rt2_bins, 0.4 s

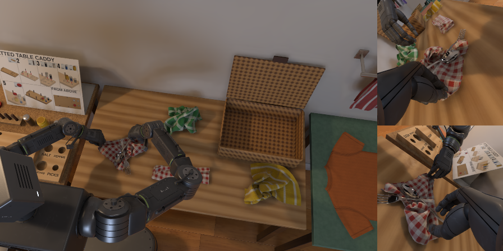R 498 -120 102, 0 0 -100, 28 96 0, 27, tips 13 19 104, 18 59 105, 3 59 105, -11 59 102, -23 61 91. L 474 71 38, 0 0 -100, -18 98 0, 0, tips 12 -36 105, 18 -44 106, 4 -43 106, -10 -38 102, -23 -40 92. Base. Camera -51 -435 1420, 45 6 -89, 15 -99 1

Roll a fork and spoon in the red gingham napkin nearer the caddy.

0 128 128 128 128 128 129 169 128 128 128 128 128 128 128 128 128 128 128 128 128 128 128 128 128 128 128 128 128 255 128 128 128 128 128 128 128 128 128 128 128 128 128 128 128 128 128 128
